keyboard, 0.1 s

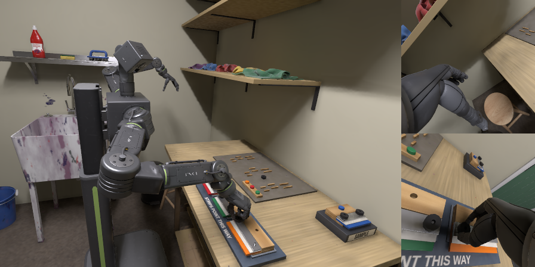R 162 503 617, 0 100 0, 99 0 -12, 11, tips 13 23 105, 13 55 105, 6 37 59, -9 35 52, -18 34 47. L -198 186 1509, 0 100 0, -92 0 -40, 81, tips 13 10 103, 18 -89 104, 3 -90 105, -11 -90 102, -24 -88 86. Base. Camera 559, 2 31 95, 100 -6 0

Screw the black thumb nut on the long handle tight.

R> z6 thumb 0 -2 0 index 0 2 0
